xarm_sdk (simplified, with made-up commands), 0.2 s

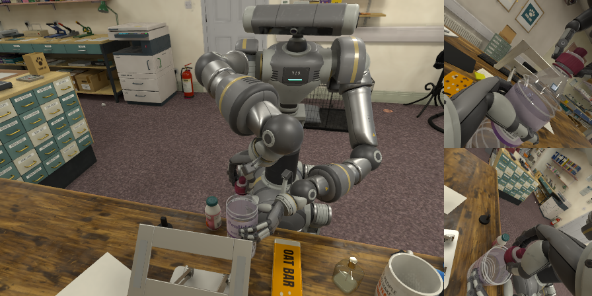R 646 -153 247, 0 0 -100, -70 -72 0, 28, tips 13 18 104, 20 59 105, 6 60 105, -9 36 47, -19 35 42. L 650 -150 133, 10 -99 -13, -100 -10 0, 74, tips 13 9 104, 18 -78 106, 4 -78 105, -10 -78 102, -23 -76 91. Camera 1120 -116 650, -84 -15 -53, -15 99 -4
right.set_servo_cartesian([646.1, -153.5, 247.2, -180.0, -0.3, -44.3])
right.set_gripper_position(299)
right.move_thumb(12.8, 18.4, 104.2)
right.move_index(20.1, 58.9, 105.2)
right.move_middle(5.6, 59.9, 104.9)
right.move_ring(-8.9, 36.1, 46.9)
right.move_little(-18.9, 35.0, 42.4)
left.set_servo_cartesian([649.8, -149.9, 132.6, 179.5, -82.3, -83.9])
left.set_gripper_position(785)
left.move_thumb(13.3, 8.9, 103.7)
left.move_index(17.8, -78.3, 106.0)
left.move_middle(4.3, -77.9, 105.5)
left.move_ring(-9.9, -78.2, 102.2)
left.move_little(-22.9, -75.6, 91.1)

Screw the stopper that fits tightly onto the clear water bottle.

right.set_servo_cartesian([646.2, -152.5, 245.4, -180.0, 0.0, -44.0])
right.set_gripper_position(166)
right.move_thumb(12.8, 18.3, 104.2)
right.move_middle(5.5, 59.9, 104.9)
right.move_ring(-9.0, 36.2, 46.8)
right.move_little(-18.0, 34.5, 42.9)
left.set_servo_cartesian([650.7, -150.4, 131.7, 178.9, -82.3, -83.3])
left.set_gripper_position(626)
left.move_thumb(10.9, -1.9, 105.9)
left.move_index(17.5, -77.1, 106.6)
left.move_middle(4.4, -71.3, 105.3)
left.move_ring(-9.5, -75.3, 102.5)
left.move_little(-23.0, -76.1, 91.9)
